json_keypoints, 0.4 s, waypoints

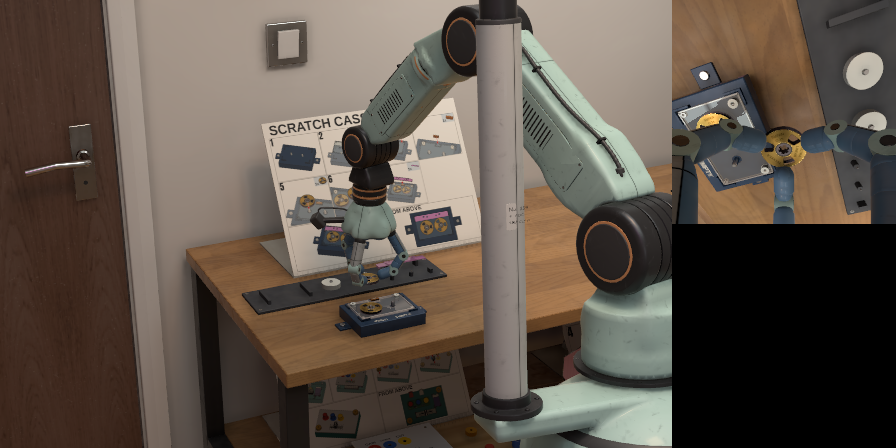R 518 201 53, 2 2 -100, 77 -64 0, 33, tips 0 -25 132, 21 12 132, -21 12 133. Camera -1219 729 879, 90 -24 -37, -27 -96 -2
{"arm": {"points": [515.6, 198.7, 173.1, 497.6, 217.7, 53.1, 538.0, 183.9, 53.2], "thumb": [0.0, -24.9, 132.5], "index": [21.1, 11.8, 132.5], "middle": [-20.7, 12.0, 132.6]}}

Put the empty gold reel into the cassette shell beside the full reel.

{"arm": {"points": [463.4, 172.3, 165.1, 450.1, 186.3, 45.2, 479.2, 161.9, 45.1], "thumb": [0.0, -22.2, 131.3], "index": [17.0, 9.8, 130.6], "middle": [-17.2, 9.8, 130.3]}}
